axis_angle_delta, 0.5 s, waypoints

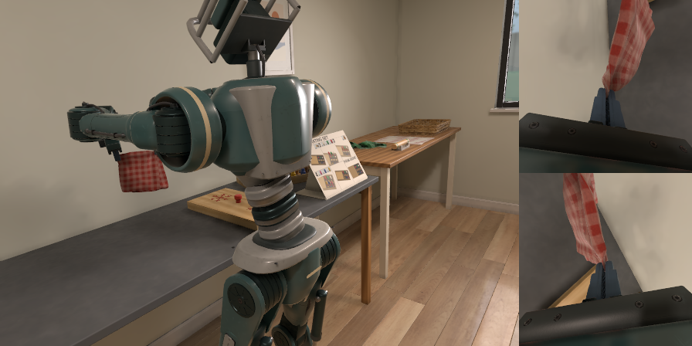R 670 -58 1117, 52 -13 -84, 80 -27 54, 3. L 720 85 1116, 52 -30 -80, -76 27 -59, 3. Base. Camera -571 622 1336, 68 -69 -25, -72 -69 -8

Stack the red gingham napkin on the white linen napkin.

right position: 0.0 0.0 0.0; rotation: 0.61 -0.60 -0.52 0.1; gripper: 0.0
left position: 0.0 0.0 0.0; rotation: 0.51 -0.81 -0.30 0.1; gripper: 0.0
base: 0.1 -3.9 0.0
